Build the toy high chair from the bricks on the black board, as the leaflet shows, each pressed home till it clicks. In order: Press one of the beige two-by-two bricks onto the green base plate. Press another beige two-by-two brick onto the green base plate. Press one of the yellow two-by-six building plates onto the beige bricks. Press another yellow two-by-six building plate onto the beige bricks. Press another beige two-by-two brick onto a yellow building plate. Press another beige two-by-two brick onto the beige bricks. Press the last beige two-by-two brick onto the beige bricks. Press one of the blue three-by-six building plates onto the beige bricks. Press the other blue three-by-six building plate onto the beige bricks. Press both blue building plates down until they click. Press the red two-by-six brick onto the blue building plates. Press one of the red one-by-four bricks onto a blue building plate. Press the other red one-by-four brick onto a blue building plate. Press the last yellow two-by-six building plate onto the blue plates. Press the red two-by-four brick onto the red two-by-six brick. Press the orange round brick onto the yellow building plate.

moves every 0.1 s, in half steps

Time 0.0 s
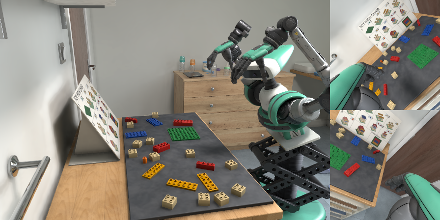C519 R573557589500600499400500498096t515488623i521606624m504606625r487607622l472604602e604548665 L581552489500600500600500502096t515512623i521394624m504394625r487393622l472396602e659566481

hold
R504490499e495498497 L504490499
R508472500500500502500e491490494 L508472500500500502500e508478498
R510454500e492476491 L511454502e512458498
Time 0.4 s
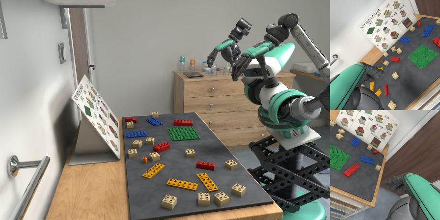C519 R574553589500600499400500498096t515488623i521606624m504606625r487607622l472604602e604547664 L582548489500600500600500502096t515512623i521394624m504394625r487393622l472396602e660564481

R508446500e496466493 L508448500e512446500
R502452500e496464493 L502450500e512442500
R494464499e496468499 L494464499e511448496
R488482500500500498500e492480502 L488482500500500498500e507464494
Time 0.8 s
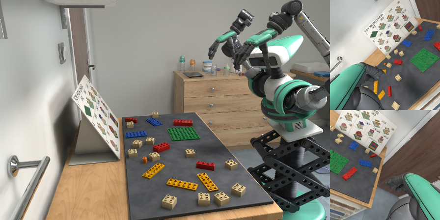C519 R574544589499600500400499498096t515488623i521606624m504606625r487607622l472604602e603540663 L582539489500600500600500502096t515512623i521394624m504394625r487393622l472396602e662553480

R490500500e492498502 L490500500
hold
hold
hold
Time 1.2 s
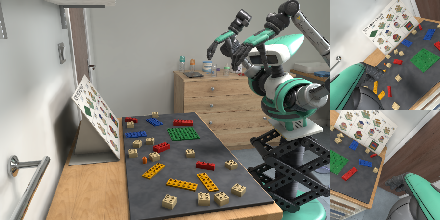C519 R573545589500600499400500498096t515488623i521606624m504606625r487607622l472604602e602540663 L580540489501600500600499502096t515512623i521394624m504394625r487393622l472396602e662552480

R504496501 L504496501
B501501502
B506505508
B513512516
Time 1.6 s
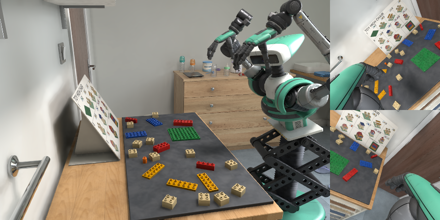C519 R573545588500600499400500497096t515488623i521606624m504606625r487607622l472604602e601540662 L582539488500600500600500503096t515512623i521394624m504394625r487393622l472396602e662551479

B521519526
B527524534
B532529541
B535533545
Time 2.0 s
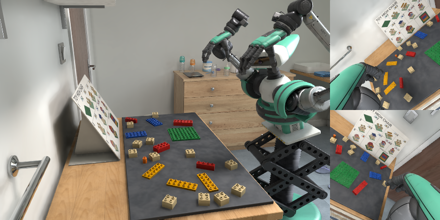C519 R562545565500600499401500487096t515488623i521606624m504606625r487607622l472604602e586540645 L582539466500600500599500514096t515512623i521394624m504394625r487393622l472396602e663551468

B537535548
B537535549
B536534548
B534532545
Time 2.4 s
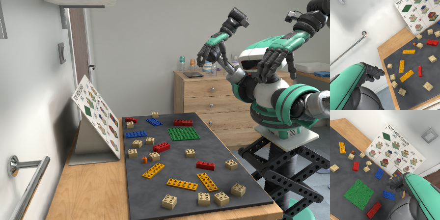C519 R554545534500600500404500473096t515488623i521606624m504606625r487607622l472604602e566540616 L586540438500600500596500527096t515512623i521394624m504394625r487393622l472396602e667551452

B531528539
B525523532
B519517524
B511510515
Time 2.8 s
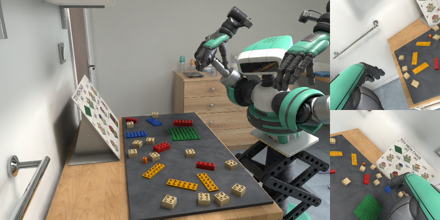C519 R550545514500600500406500465096t515488623i521606624m504606625r487607622l472604602e554540595 L591540421500600501594500535096t515512623i521394624m504394625r487393622l472396602e671551441

hold
hold
hold
hold
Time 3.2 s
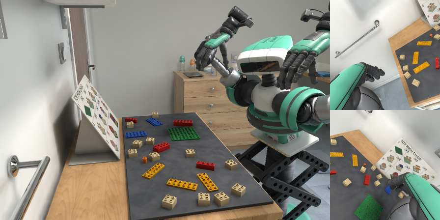C519 R551544514500600499406500465096t515488623i521606624m504606625r487607622l472604602e553539593 L592539422500600500593500536096t515512623i521394624m504394625r487393622l472396602e671551441

hold
hold
hold
hold
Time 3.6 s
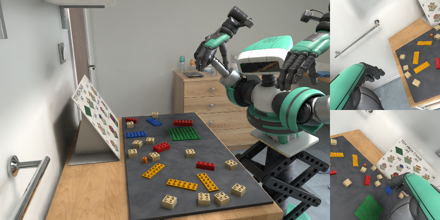C519 R550545513500600499406500465096t515488623i521606624m504606625r487607622l472604602e553540593 L592539421500600500593500536096t515512623i521394624m504394625r487393622l472396602e671551440

hold
R500500500 L500500500i499500500m500510500r500504501
Li497500500m500534493r500524499l501512505
Li495500500m501555471r501557481l504543504
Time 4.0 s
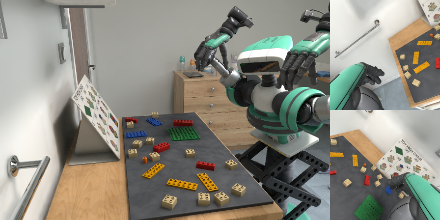C519 R550545513500600499406500465096t515488623i521606624m504606625r487607622l472604602e553540593 L592540421500600500593500536090t515512623i519394624m504419622r487411622l473404606e671551440

Li495500500m502548457r502559455l507562480
Lm502525462r503537450l505549456
Lr501510468l502521458
Lm500502493r501501489l500501477
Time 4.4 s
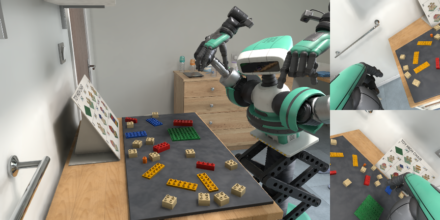C519 R550545514500600499406500465096t515488623i521606624m504606625r487607622l472604602e553540593 L592540421500600500593500536072t515512623i515395624m506456579r490460570l478462565e671551440

Lm500501495l501500495
Lr500499496l501499497
hold
Lr500500498
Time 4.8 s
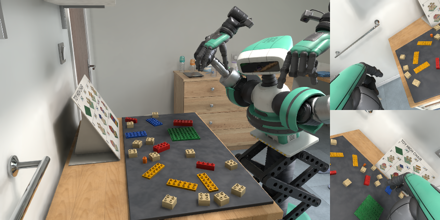C519 R550545514500600499406500465096t515488623i521606624m504606625r487607622l472604602e553540593 L592540421500600500593500536072t515512623i515395624m506457574r490460566l479461560e671551440

Lr500500499l500500499
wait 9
R471502537e498496547
R437504572e497496593
R415506601e490512610
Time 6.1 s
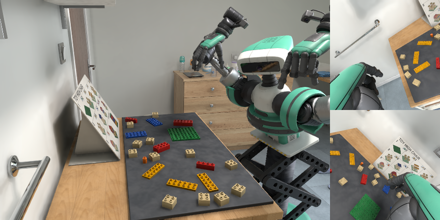C519 R547545518500600500406500465096t515488623i521606624m504606625r487607622l472604602e553539602 L592540421500600500593500536072t515512623i515395624m506457574r490460566l479461560e671551440

R410506609e484532599
R408508609e484542591
R409506605
R410506607
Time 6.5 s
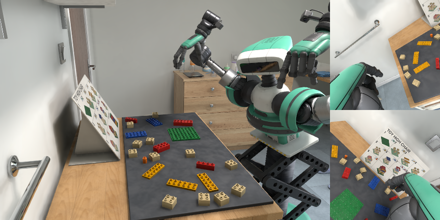C519 R526547542501600499406500465096t515488623i521606624m504606625r487607622l472604602e550547621 L592540421500600500593500536072t515512623i515395624m506457574r490460566l479461560e671552441

R410506609
R410508609
R409508605502500502500
R415506600
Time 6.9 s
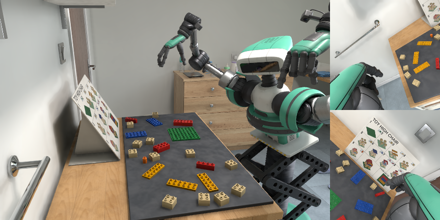C519 R508549564500600499406500465096t515488623i521606624m504606625r487607622l472604602e550556634 L592539422500600500593500536072t515512623i515395624m506457574r490460566l479461560e671552441

R424506587e509520535
R454504555
R484500522
hold
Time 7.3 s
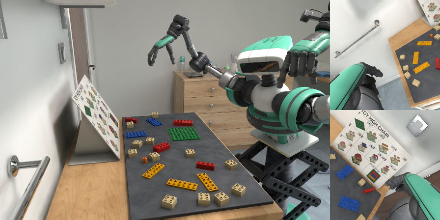C519 R498550577500600500407500464096t515488623i521606624m504606625r487607622l472604602e552558639 L592539422500600500593500536072t515512623i515395624m506457574r490460566l479461560e671551441

hold
R502498498500500500500
hold
hold
hold
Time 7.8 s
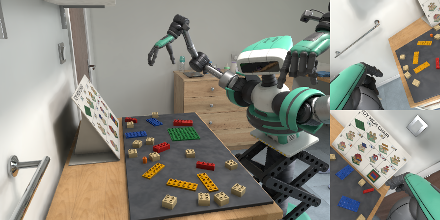C519 R498550577500600500406500465096t515488623i521606624m504606625r487607622l472604602e552558639 L592540421500600500593500536072t515512623i515395624m506457574r490460566l479461560e671551441

L505502493502496502500
L510504481507490503500
L517510466513482505500
L525518452519474510500
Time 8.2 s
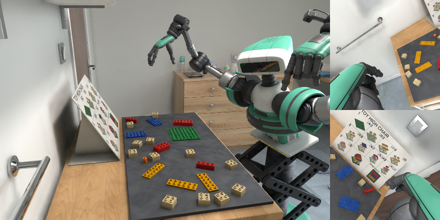C519 R498550577500600500406500465096t515488623i521606624m504606625r487607622l472604602e552558639 L593540419499600503592500540072t515512623i515395624m506457574r490460566l479461560e672554440

L530528437525468511500e515540485
L534540426531462512500e515546485
L532552418537456513500e510554481
L527568415541452512500e503566477
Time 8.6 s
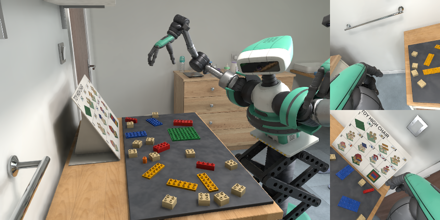C519 R498550576500600500406500465096t515488623i521606624m504606625r487607622l472604602e551558639 L599548404485596524577496564072t515512623i515395624m506457574r490460566l479461560e674563436

L517580415547450511500e495570475
R500500500 L502594420551450508500e482574473
L481606426554450505500e468576472
L459614439555450501500e449574472
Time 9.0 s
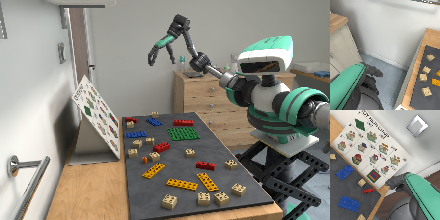C519 R498550576500600500406500465096t515488623i521606624m504606625r487607622l472604602e551559639 L599566389467581548552473581072t515512623i515395624m506457574r490460566l479461560e671579430

Re500500500 L433614455554452495500e437568474
L410608472551454489500e422558477
L388592493544458485500e408542482
L371580510537462480500e398530489
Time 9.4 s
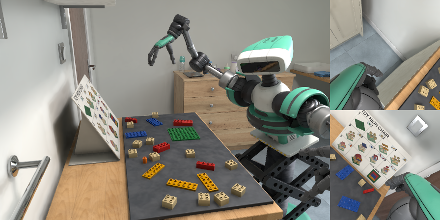C519 R498550576500600500406500465096t515488623i521606624m504606625r487607622l472604602e551558639 L581588383453563562523441578072t515512623i515395624m506457574r490460566l479461560e656591426

L358560525526466476500e389512497
L349540540513472475500e380494504
L347524550499484476500e379478515
L351514558485498479500e383466524
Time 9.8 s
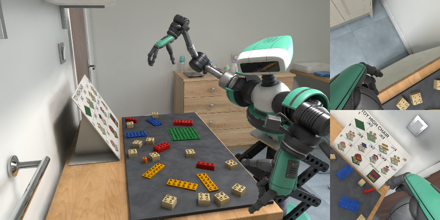C519 R498550576500600500406500465096t515488623i521606624m504606625r487607622l472604602e551558639 L551597390452564560497431572072t515512623i515395624m506457574r490460566l479461560e632590427

L359506558472514483500e392458533
L373500555460528486500e402456539
L387496548452538487500e413456543
L402490541450544486500e420454549
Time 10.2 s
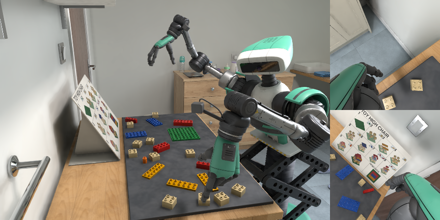C519 R498550576500600500406500465096t515488623i521606624m504606625r487607622l472604602e551558639 L528598399467580550501447585072t515512623i515395624m506457574r490460566l479461560e611581435

L419484531450546486500e435460550
L432476524450544486500e445462548
L444472518452540485500e460466545
L457468511456534487500e467470539
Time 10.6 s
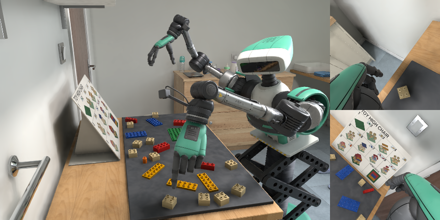C519 R498550576500600500406500465096t515488623i521606624m504606625r487607622l472604602e551558639 L511594405490597523528481594072t515512623i515395624m506457574r490460566l479461560e598573445

L469466507465528489500
L477470505472520492500
L484476503478514494500
L492484502487508497500
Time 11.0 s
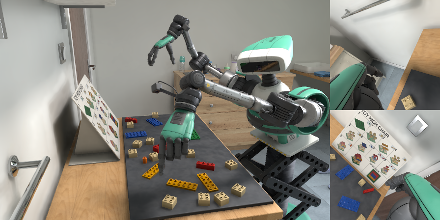C519 R498550577500600500406500465096t515488623i521606624m504606625r487607622l472604602e551558639 L506588405499600502542498591072t515512623i515395624m506457574r490460566l479461560e594569451

hold
L500498498
L500500500500500500500
hold
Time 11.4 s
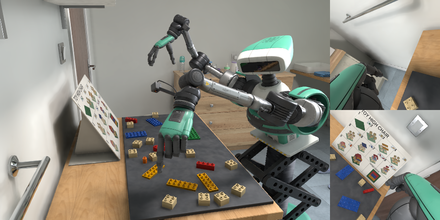C519 R498550576500600500406500465096t515488623i521606624m504606625r487607622l472604602e551558639 L506588405500600500543500590072t515512623i515395624m506457574r490460566l479461560e593568452

hold
hold
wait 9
L502544498t500497501i500508502
L502588498t500492502i500514502e531544455
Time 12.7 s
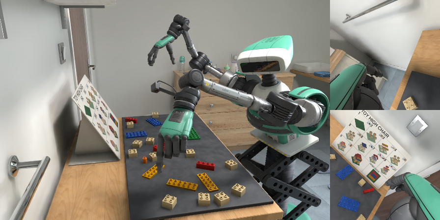C519 R498550577500600500406500465096t515488623i521606624m504606625r487607622l472604602e551558639 L506590406500600500543500590070t515512623i515396624m506457574r490460566l479461560e594570450

L503620495t500489501i500516497
L504614497t500488500i500512493
L504592499t500491498i500510486
L502560502t500491493i501511486
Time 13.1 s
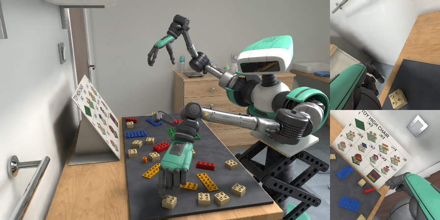C519 R498550576500600500406500465096t515488623i521606624m504606625r487607622l472604602e551558639 L506613405500600500543500590046t515497624i515417617m506457574r490460566l479461560e600581442

L502528502t500488485i501510490
Lt500489485i501510496
Lt501490489i501506499
Lt501490495i501505500
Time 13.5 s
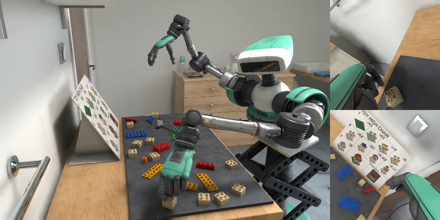C519 R498550576500600500406500465096t515488623i521606624m504606625r487607622l472604602e551558639 L507616405500600500543500590025t516483608i517429608m506457574r490460566l479461560e601583441

Lt501490498i500505500
Lt500496499i500502499
L500498500t500494498i501509496m500500498r500500498l500500498
Lt500502500i500501500m500499500r500501500l501500500
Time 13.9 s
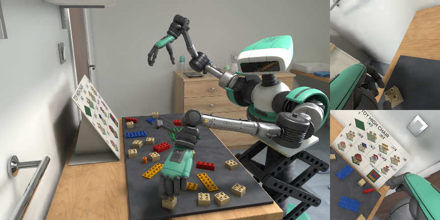C519 R498550576500600500406500465096t515488623i521606624m504606625r487607622l472604602e551558639 L507616405500600500543500590014t517474606i518434606m506457574r490460566l479461559e601583441

Lt501498500m500500501r500500501
Lt500498499i500502500m500500501r500500501
Lt501489496i502511495m500500497r500499498l500500498
Lt500500501i500501500m500499500r500499500l499500500
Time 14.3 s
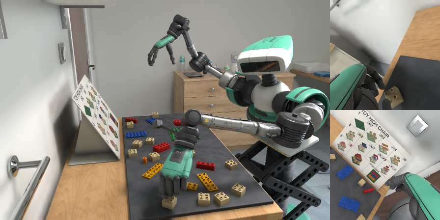C519 R498550576500600500406500465096t515488623i521606624m504606625r487607622l472604602e551558639 L506616405500600500543500590007t517470604i518439605m506457573r490460566l479461559e601583441

L500504500t500502502i499495502m500500501r500500501l500500501
L500512500r500500501l500500501
L500520500
L502522500
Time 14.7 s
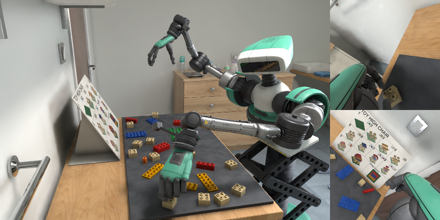C519 R498550576500600500406500465096t515488623i521606624m504606625r487607622l472604602e551558639 L506618405500600500543500590011t517472606i517435607m506457574r490460566l479461560e601584441

L502518500
L502512500
L500506500
hold
